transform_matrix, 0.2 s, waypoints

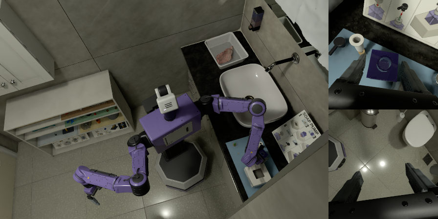R 192 -570 321, 43 1 -90, 65 -70 30, 94. L 440 445 75, -2 69 -72, 100 3 0, 74. Base. Camera 664 -180 1705, -48 12 -87, 48 86 -14
right matrix: 0.626 0.647 0.435 0.192 0.715 -0.699 0.011 -0.570 0.311 0.304 -0.900 0.321; gripper: 0.094
left matrix: -0.023 0.999 -0.023 0.440 0.722 0.033 0.691 0.445 0.691 0.000 -0.722 0.075; gripper: 0.074
base: 0.000 0.000 0.000

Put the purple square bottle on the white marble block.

right matrix: 0.626 0.647 0.435 0.193 0.715 -0.699 0.011 -0.570 0.311 0.304 -0.900 0.321
left matrix: -0.023 0.999 -0.023 0.440 0.722 0.032 0.691 0.445 0.691 0.000 -0.723 0.075; gripper: 0.034
